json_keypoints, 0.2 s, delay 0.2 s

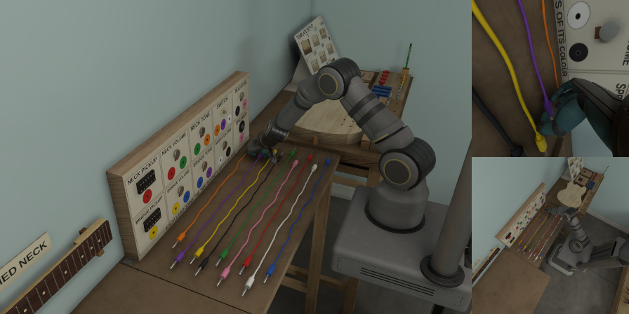R 540 -252 3, -6 -58 -81, 99 3 -10, 15, tips 14 20 90, 14 59 92, 5 36 62. Base. Camera 65 917 797, 37 -76 -53, -90 -43 -2
{"arm": {"points": [547.6, -182.7, 100.4, 522.5, -252.5, 4.4, 557.6, -251.3, 0.9], "thumb": [14.1, 19.9, 90.3], "index": [14.0, 59.2, 91.6], "middle": [5.0, 36.4, 62.4]}, "base": [0.0, 0.0, 0.000]}

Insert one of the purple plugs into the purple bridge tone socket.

{"arm": {"points": [537.9, -183.8, 100.5, 521.9, -253.3, 2.4, 557.3, -252.1, 2.2], "thumb": [14.4, 19.5, 90.4], "index": [14.0, 58.2, 91.6], "middle": [5.0, 36.4, 62.3]}, "base": [0.0, 0.1, 0.000]}
